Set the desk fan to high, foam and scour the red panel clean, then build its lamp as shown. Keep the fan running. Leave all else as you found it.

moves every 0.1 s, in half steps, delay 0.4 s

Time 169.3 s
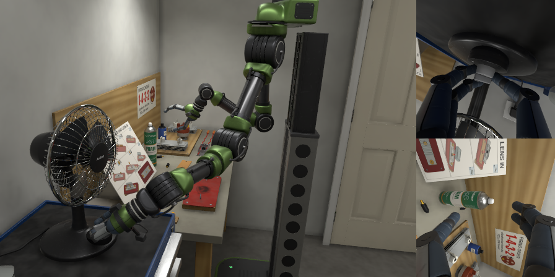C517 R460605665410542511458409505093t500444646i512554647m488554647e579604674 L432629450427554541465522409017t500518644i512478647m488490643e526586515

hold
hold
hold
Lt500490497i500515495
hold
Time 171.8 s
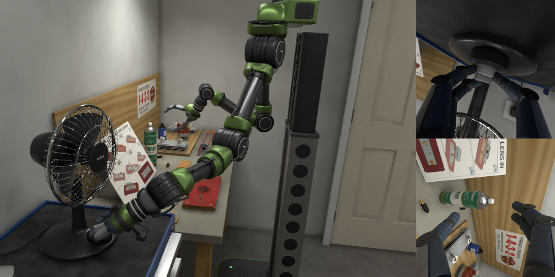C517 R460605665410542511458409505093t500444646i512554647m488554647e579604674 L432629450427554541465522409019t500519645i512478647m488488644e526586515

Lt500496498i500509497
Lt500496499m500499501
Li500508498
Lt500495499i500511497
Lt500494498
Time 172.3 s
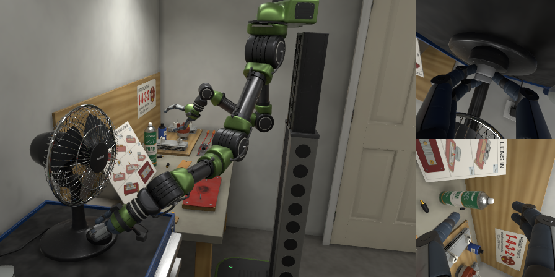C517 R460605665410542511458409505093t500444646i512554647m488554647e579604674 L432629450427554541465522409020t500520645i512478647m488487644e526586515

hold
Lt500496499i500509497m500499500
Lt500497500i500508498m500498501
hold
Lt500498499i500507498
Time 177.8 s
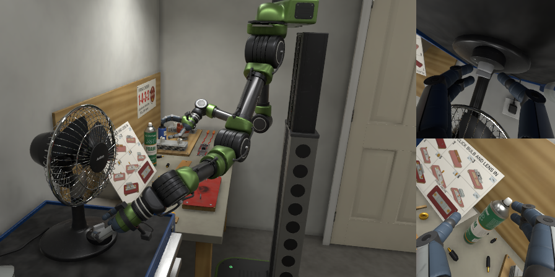C517 R454620669408520466461443572090t500446646i512553647m488553647e578604669 L438626447427554541465522409042t500530646i512470647m488472646e528586515

R469572508456546494500 L489512634500524500500
R470546504475530495500 L493510636502524500500
R484522501 L497510635502524500500
L504510636502524502500
R504498499498500500500 L507508635500524502500
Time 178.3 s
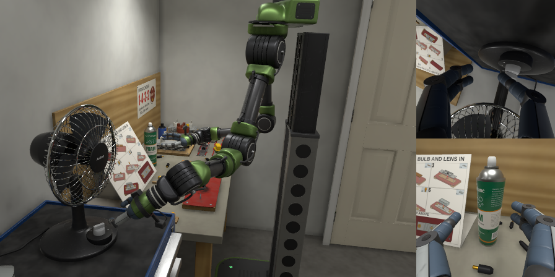C517 R449637671400505498497492600090t500446646i512553647m488553647e583603668 L445623462432555549455522413043t500531646i512470646m488471646e534592523

L513504634500524502500
R502498502 L515502633500524500500
L520500625500522500500
L521498612500520500500
L519496578502514500500
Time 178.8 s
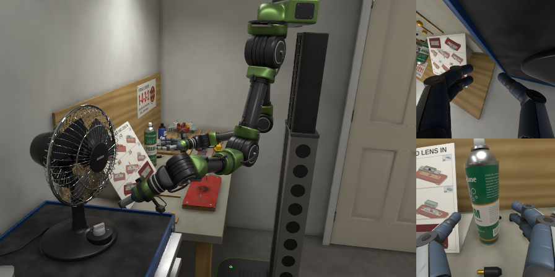C517 R446642672400507507507500600090t500446646i512553647m488553647e581604670 L445626492442555561440522423043t500531646i512470646m488471646e539600539

hold
hold
hold
hold
hold
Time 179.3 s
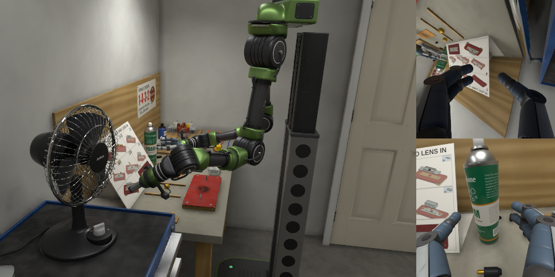C517 R446642672400507507507500600090t500446646i512553647m488553647e580604670 L449626516452555568430522432043t500531646i512470646m488471646e547603552

L502498502
hold
hold
hold
hold
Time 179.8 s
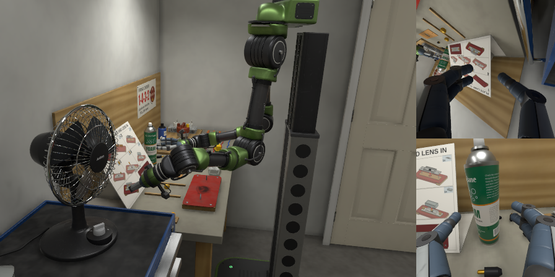C517 R446642672400507507507500600090t500446646i512553647m488553647e580604670 L449626516452555569429523433043t500531646i512470646m488471646e547603552

hold
hold
hold
hold
hold
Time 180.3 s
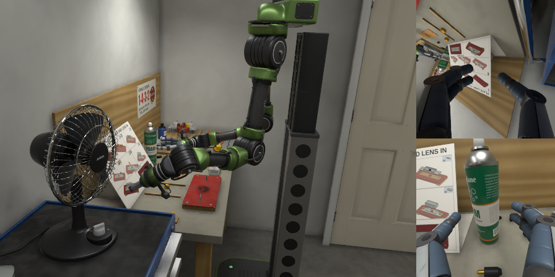C517 R446642672400507506507500600090t500446646i512553647m488553647e580604670 L449626516452555569429523433043t500531646i512470646m488471646e547603552

hold
hold
hold
hold
hold
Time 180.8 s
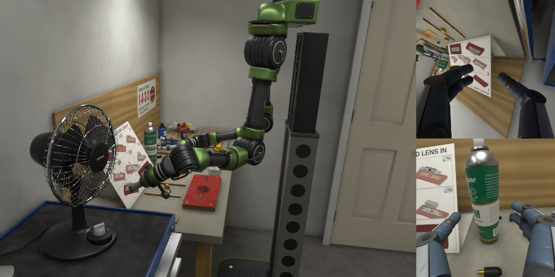C517 R446642672400507506507500600090t500446646i512553647m488553647e580604670 L449626516452555569429523433043t500531646i512470646m488471646e547603552

hold
hold
hold
hold
hold
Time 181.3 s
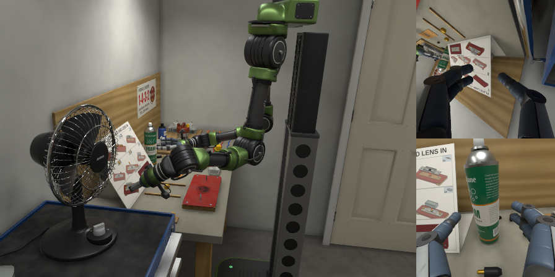C517 R446642672400507506507500600090t500446646i512553647m488553647e580604670 L449626516452555569429523433043t500531646i512470646m488471646e547603552

hold
hold
hold
hold
hold
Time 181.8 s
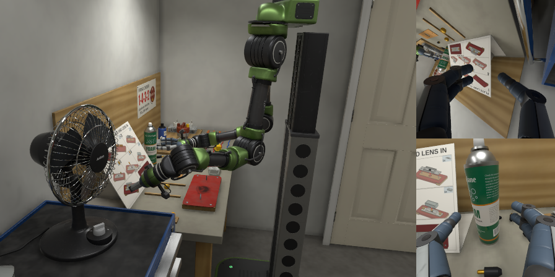C517 R446642672400507506507500600090t500446646i512553647m488553647e580604670 L449626516452555569429523433043t500531646i512470646m488471646e547603552

hold
hold
hold
hold
hold
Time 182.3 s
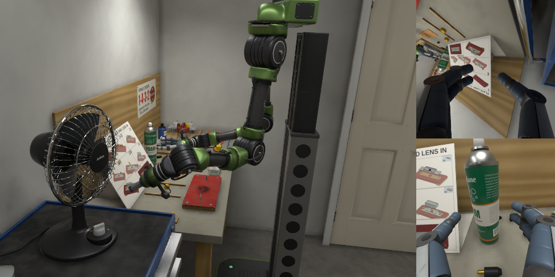C517 R446642672400507506507500600090t500446646i512553647m488553647e580604670 L449626516452555569429523433043t500531646i512470646m488471646e547603552

hold
hold
hold
hold
hold
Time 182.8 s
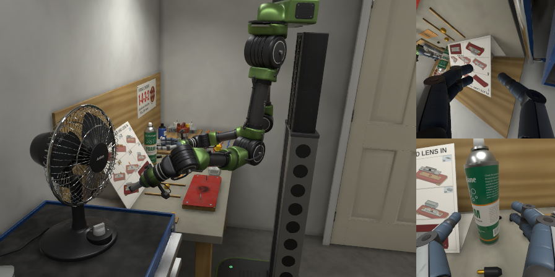C517 R446642672400507506507500600090t500446646i512553647m488553647e580604670 L449626516452555569429523433043t500531646i512470646m488471646e547603552

hold
hold
hold
hold
hold
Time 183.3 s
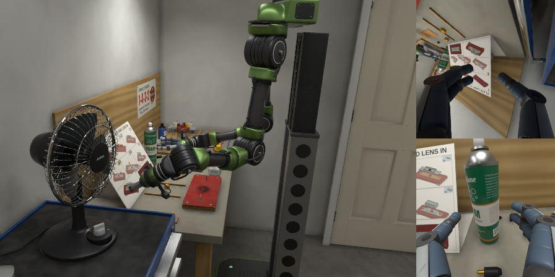C517 R446642672400507506507500600090t500446646i512553647m488553647e580604670 L449626516452555569429523433043t500531646i512470646m488471646e547603552

hold
hold
hold
hold
hold
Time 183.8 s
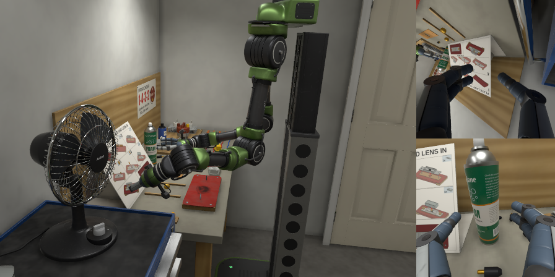C517 R446642672400507506507500600090t500446646i512553647m488553647e580604670 L449626516452555569429523433043t500531646i512470646m488471646e547603552

hold
hold
hold
hold
hold
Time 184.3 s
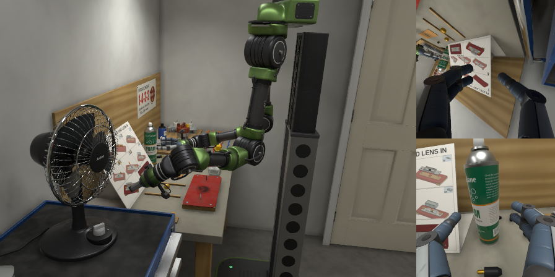C517 R446642672400507506507500600090t500446646i512553647m488553647e580604670 L449626516452555569429523433043t500531646i512470646m488471646e547603552

hold
hold
hold
hold
hold
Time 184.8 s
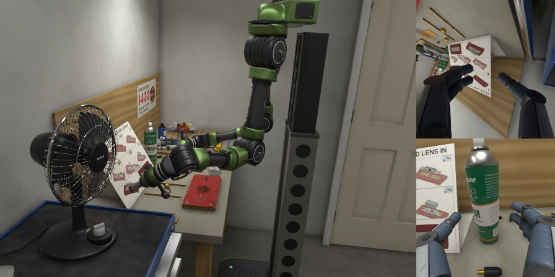C517 R446642672400507506507500600090t500446646i512553647m488553647e580604670 L449626516452555569429523433043t500531646i512470646m488471646e547603552

hold
hold
hold
hold
hold
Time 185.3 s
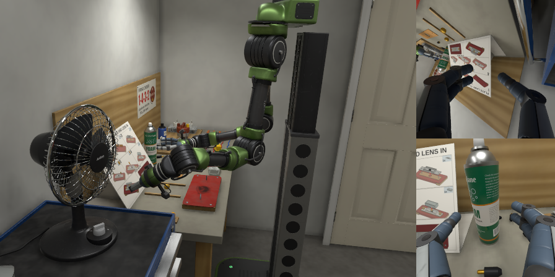C517 R446642672400507506507500600090t500446646i512553647m488553647e580604670 L449626516452555569429523433043t500531646i512470646m488471646e547603552

hold
hold
hold
hold
hold
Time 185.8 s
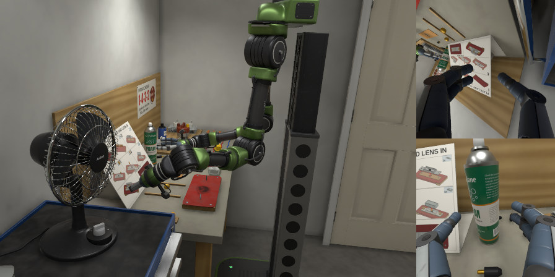C517 R446642672400507506507500600090t500446646i512553647m488553647e580604670 L449626516452555569429523433043t500531646i512470646m488471646e547603552

hold
hold
hold
hold
hold
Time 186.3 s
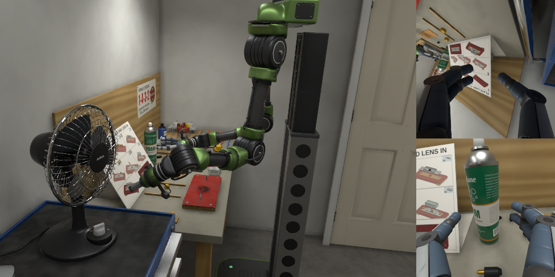C517 R446642672400507506507500600090t500446646i512553647m488553647e580604670 L449626516452555569429523433043t500531646i512470646m488471646e547603552

hold
hold
hold
hold
hold
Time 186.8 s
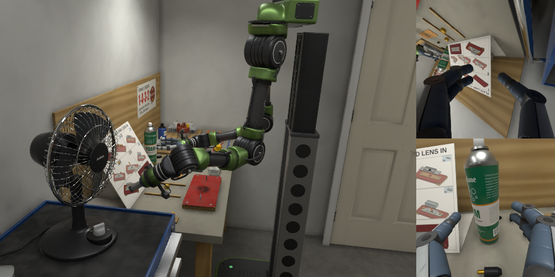C517 R446642672400507506507500600090t500446646i512553647m488553647e580604670 L449626516452555569429523433043t500531646i512470646m488471646e547603552

hold
hold
R464500505t500504500i500495500m500495500 Lt500493500i500507500m500506500
R426502508 Lt500488500i500512500m500511500
R394504510t500504500 Lt500488500i500512500m500511500
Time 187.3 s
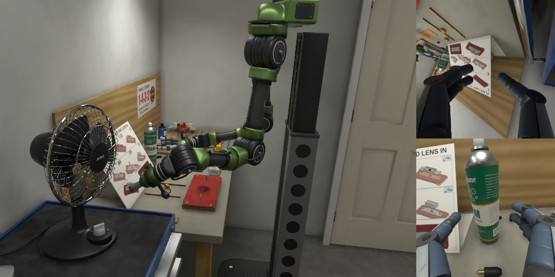C517 R446642672400507506507500600090t500446646i512553647m488553647e580604670 L449626516452555569429523433043t500531646i512470646m488471646e547603552

R388506509502502500500t500505500i500496500m500496500 Lt500497499i500502500m500501500
R398506507t500516499i500488500m500488500 Lt500489496i500508498m500508498
R418504506t500505500i500496500m500496500 Lt500499500i500501500m500502500
R452500503t500496500i500503500m500503500 Lt500491497i500508498m500507498
R480498502i500506500m500506500 Lt500502502i500501501m500500501
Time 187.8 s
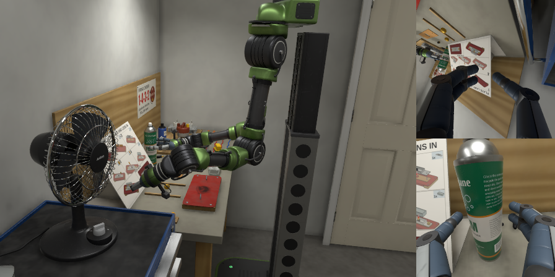C517 R436642673400507507507500600082t500450646i512549647m488549647e570604672 L449626516452555569429523433025t500521646i512479647m488479646e547603552

Lt500496499i500504499m500504499
Lt500488495i500510496m500510497
Lt500503501i500499501m500500501
hold
hold
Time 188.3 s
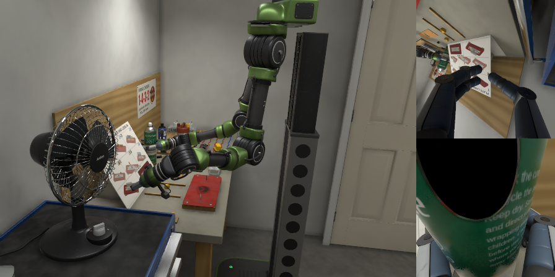C517 R419643674401507507507499600077t500452646i512546647m488546647e553603675 L449626516452555569429523433012t500514644i512485646m488484645e547603552

hold
hold
hold
hold
hold
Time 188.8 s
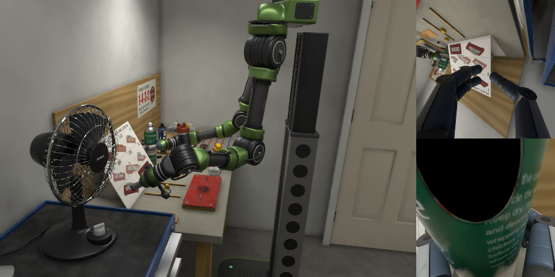C517 R419643674401507507507499600079t500451646i512547647m488547647e553603675 L449626516452555569429523433013t500516645i512485647m488485646e547603552

hold
hold
hold
hold
hold
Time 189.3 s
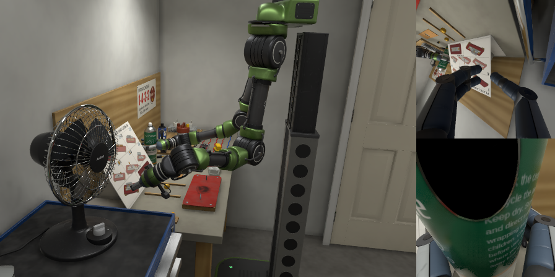C517 R419643674401507507507499600079t500451646i512547647m488547647e553603675 L449626516452555569429523433015t500517645i512485647m488485646e547603552

hold
hold
hold
hold
hold
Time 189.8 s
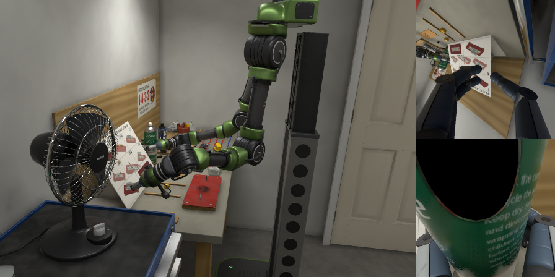C517 R419643674401507507507499600079t500451646i512547647m488547647e553603675 L449626516452555569429523433015t500517645i512485647m488485646e547603552

hold
hold
hold
hold
hold
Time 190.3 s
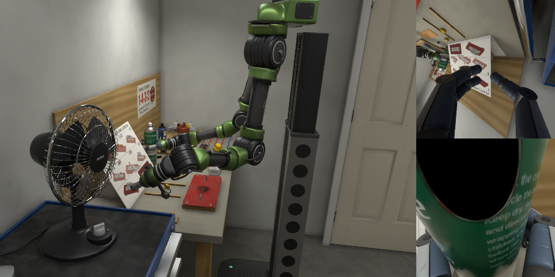C517 R419643674401507507507499600079t500451646i512547647m488547647e553603675 L449626516452555569429523433015t500517645i512485647m488485646e547603552

hold
hold
hold
hold
hold
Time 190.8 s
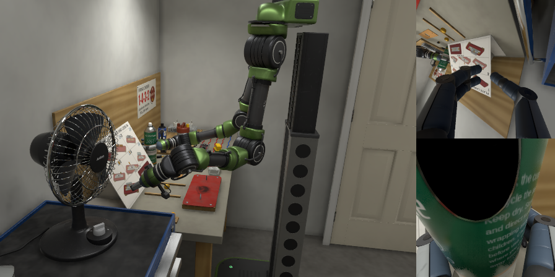C517 R419643674401507507507499600079t500451646i512547647m488547647e553603675 L449626516452555569429523433015t500517645i512485647m488485646e547603552

hold
hold
hold
hold
hold
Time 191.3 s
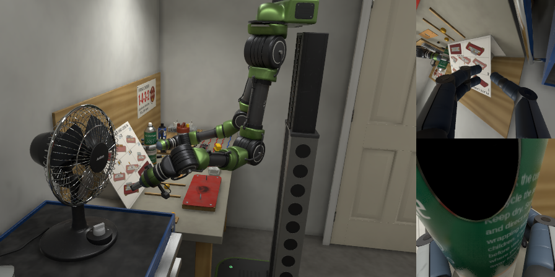C517 R419643674401507507507499600079t500451646i512547647m488547647e553603675 L449626516452555569429523433015t500517645i512485647m488485646e547603552

hold
hold
hold
hold
hold
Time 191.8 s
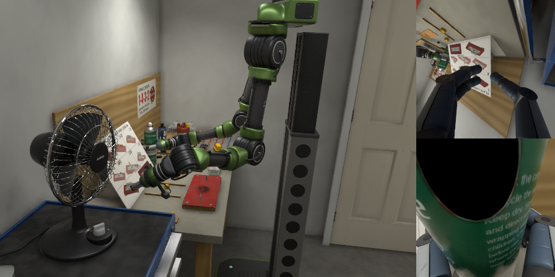C517 R419643674401507507507499600079t500451646i512547647m488547647e553603675 L449626516452555569429523433015t500517645i512485647m488485646e547603552

hold
hold
hold
hold
R500500502498498500500t500505500i500495500m500495500
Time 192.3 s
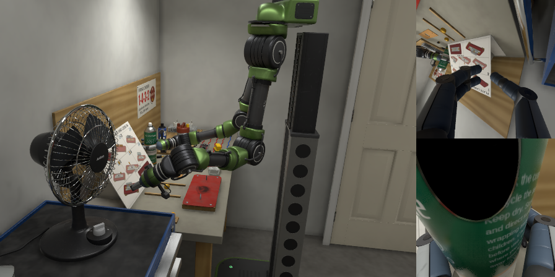C517 R419643674401507507507499600079t500451646i512547647m488547647e553603675 L449626516452555569429523433015t500517645i512485647m488485646e547603552

R500500502496498501500
Rt500505500i500495500m500495500
Rt500505500i500495500m500495500
R502500500t500505500i500495500m500495500
R503498495t500505500i500495500m500495500
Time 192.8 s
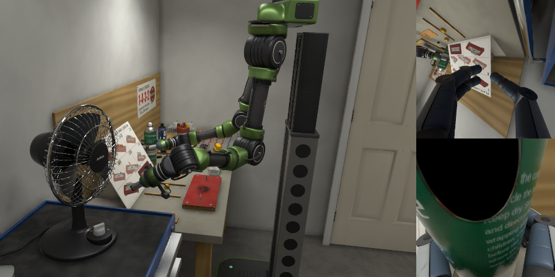C517 R419643674400507507507500600075t500454646i512545647m488545647e553603675 L449626516452555569429523433015t500517645i512485647m488485646e547603552

R503498493502500500500t500505500i500495500m500495500
R503498493t500505500i500495500m500495500
Rt500505500i500495500m500495500
Rt500505500i500495500m500495500
Rt500505500i500495500m500495500
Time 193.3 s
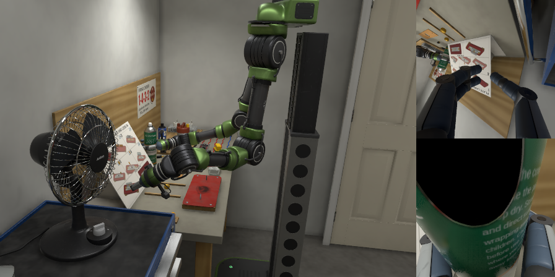C517 R419643674400507506507501600060t500461646i512538647m488538647e553603675 L449626516452555569429523433015t500517645i512485647m488485646e547603552

Rt500505500i500501500m500495500
Rt500505500i500502500m500495500
Rt500506500m500495500
Rt500506500m500495500
Rt500506500m500501500
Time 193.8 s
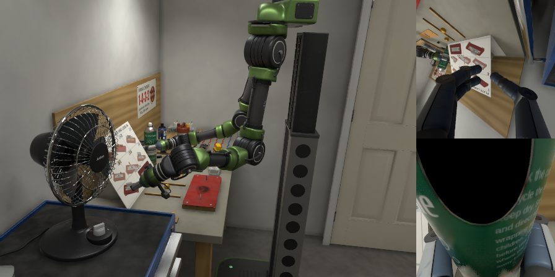C517 R419643673400507506506500600046t500468646i512532647m488531647e553603675 L449626516452555569429523433015t500517645i512485647m488485646e547603552

Rt500506500m500502500
Rt500506500
Rt500506500
Rt500507498i500495499m500494499
Rt500520490i500482496m500482495
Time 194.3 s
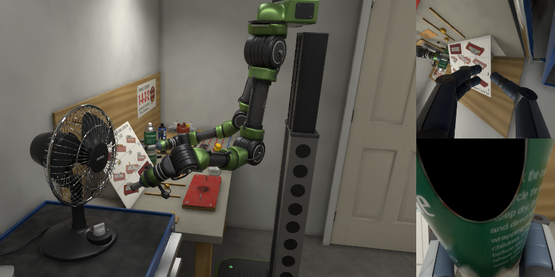C517 R419643673400507506506500600036t500477646i512534647m488527647e553603675 L449626516452555569429523433015t500517645i512485647m488485646e547603552

Rt500531481i500471491m500471489
Rt500529480i500472490m500472488
Rt500524484i500484494m500481492
Rt500523486i500492499m500488497
Rt500523485i500495500
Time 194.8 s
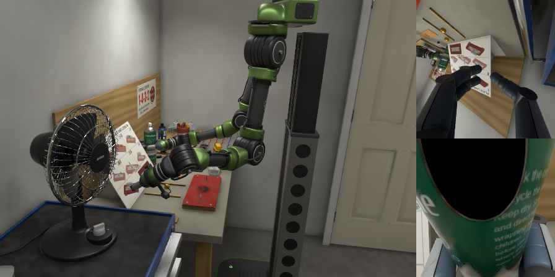C517 R419643673400507507507500600013t500491641i512524645m488519644e553603675 L449626516452555569429523433015t500517645i512485647m488485646e547603552

Rm500490498
hold
hold
hold
hold
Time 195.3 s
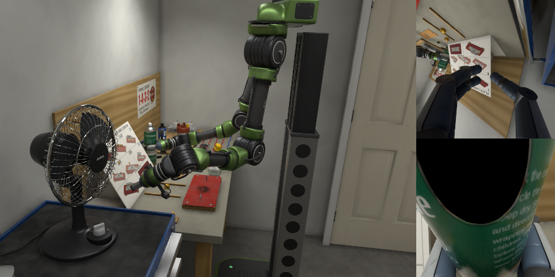C517 R419643673400507507507500600002t500492640i512513641m488510640e553603675 L449626516452555569429523433015t500517645i512485647m488485646e547603552

hold
hold
Ri500492498
hold
hold
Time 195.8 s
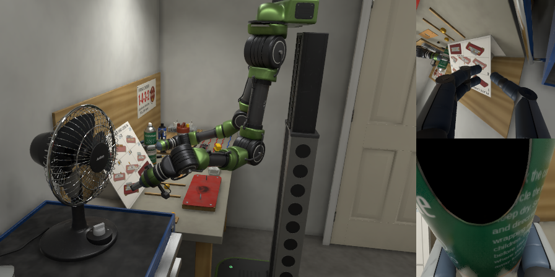C517 R419643673400507507507500600002t500492640i512513641m488510640e553603675 L449626516452555569429523433015t500517645i512485647m488485646e547603552

hold
hold
hold
hold
hold
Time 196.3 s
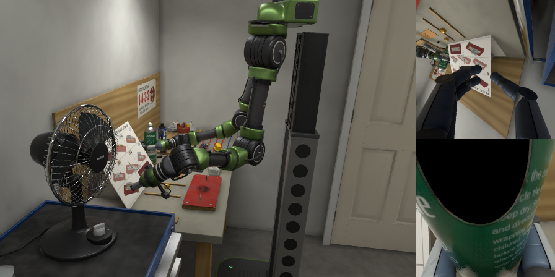C517 R419643673400507507507500600002t500492640i512513641m488510640e553603675 L449626516452555569429523433015t500517645i512485647m488485646e547603552

hold
hold
hold
hold
hold
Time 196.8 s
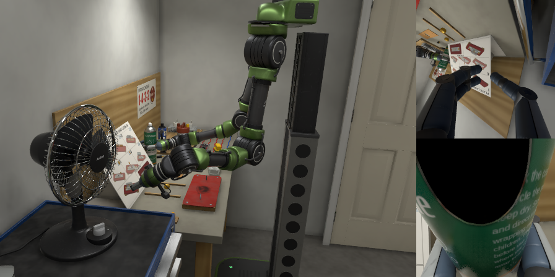C517 R419643673400507507507500600002t500492640i512513641m488510640e553603675 L449626516452555569429523433015t500517645i512485647m488485646e547603552

hold
hold
hold
hold
Ri500491497m500490498
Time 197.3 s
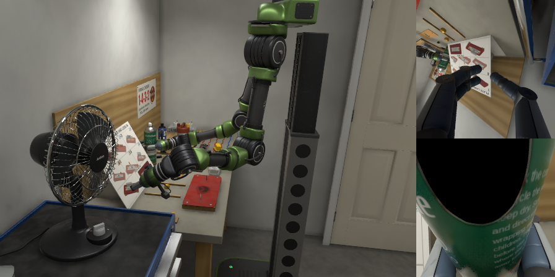C517 R419643673400507507507500600002t500492640i512513641m488510640e553603675 L449626516452555569429523433015t500517645i512485647m488485646e547603552

hold
hold
hold
Ri500493498m500488496
hold
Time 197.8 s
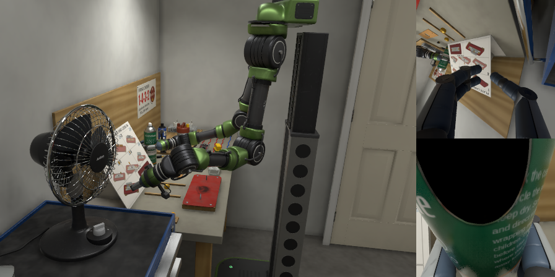C517 R419643673400507507507500600002t500492640i512512640m488511641e553603675 L449626516452555569429523433015t500517645i512485647m488485646e547603552

hold
hold
hold
hold
hold
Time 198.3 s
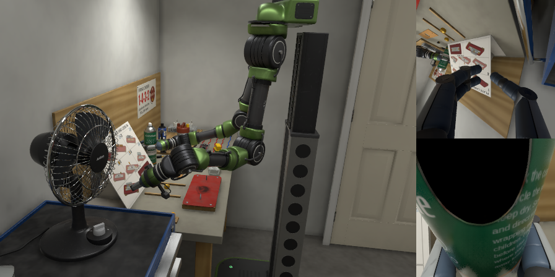C517 R419643673400507507507500600002t500492640i512512640m488511641e553603675 L449626516452555569429523433015t500517645i512485647m488485646e547603552

hold
hold
hold
hold
hold
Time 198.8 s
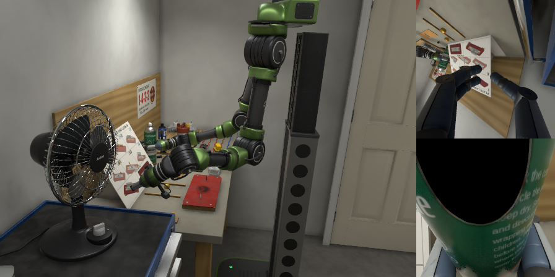C517 R419643673400507507507500600002t500492640i512512640m488511641e553603675 L449626516452555569429523433015t500517645i512485647m488485646e547603552

R504462501 L506496542502508498500i500501500m500501500
R512432498502498498500 L512496583505516495500t500495499i500505499m500504499
R552430486510488490500 L522494624506524491500t500498499i500503499m500502499
R600460471518476478500 L533492638508526488500t500500501i500499500m500499500
R637490460527468470500 L543488642508528486500t500502501m500498501
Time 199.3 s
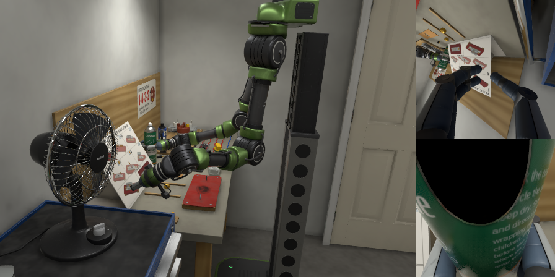C517 R419643673400507507507500600002t500492640i512512640m488511641e553603675 L449626517452555569429523433015t500517645i512485647m488485646e547603552

R648502455530466468500 L551488641510530486500
R650510453532466465500 L557486638507530484500
R648512453532466465500 L562486635507530484500
R648514453532464465500 L570484631507530482500
R650514453530464466500 L579484627507530482500
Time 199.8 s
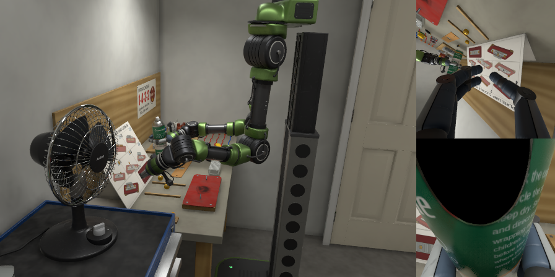C517 R436634667402520494492489599002t500492640i512512640m488511641e570604672 L456624544470554578421532448013t500516645i512486646m488485646e553604560

R649514451530464466500 L588482622504530481500
R649514451530464466500 L597480614503530481500
R649514449532464463500 L602478609503530481500
R649514449532464463500 L607476602503530481500
R647514448532462463500 L614474594500530480500
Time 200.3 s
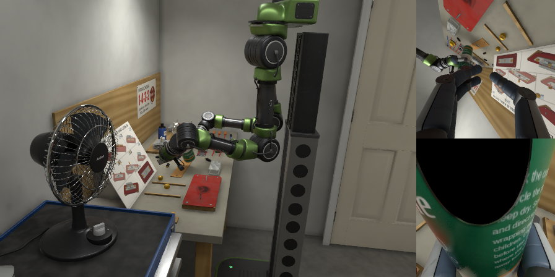C517 R469638656414547478462472588002t500492640i512512640m488511641e593601667 L471621574496553585416544468014t500516645i512485646m488485647e564604566

R645514450530464466500 L614476586498528480500
R632512454527466468500 L598492577499522484500
R611510463523472473500 L574506569500514490500
R570506474515482483500 L543512545
R534504485506490491500
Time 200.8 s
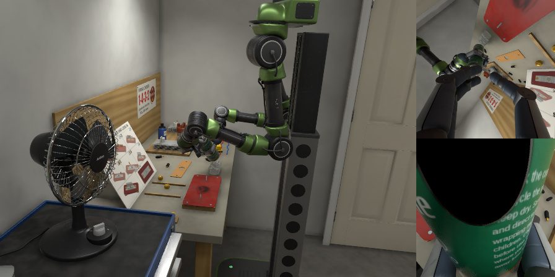C517 R502642645437573473433467566002t500492640i512512640m488511641e610595671 L495616597522551583419557487014t500516645i512485646m488485647e577602566

R509502494501496496500 L503502504
hold
L500500500
hold
hold
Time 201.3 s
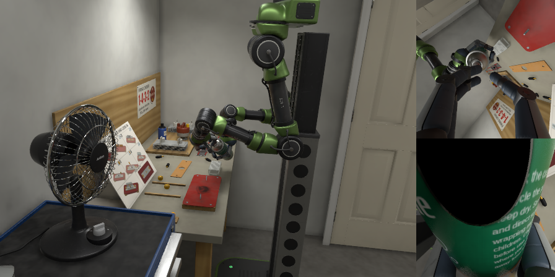C517 R520644639452584474420470551002t500492640i512512640m488511641e615592684 L508617608532550580421561493014t500516645i512485646m488485647e587599561

Ri500493499m500489498
R500498498
hold
hold
hold
